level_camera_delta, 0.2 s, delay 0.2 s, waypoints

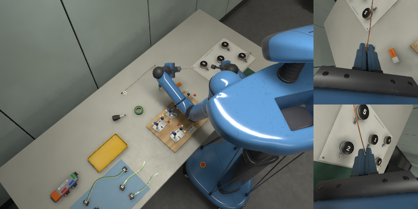R 394 1434 1056, -3 75 66, -3 -67 75, 5. L 99 1427 1040, 54 62 57, 3 66 -75, 7. Base. Camera 1608, -2 88 48, 100 3 0

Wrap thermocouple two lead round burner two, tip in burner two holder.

R496499497500499500495 L497500498500499499493 B503478452
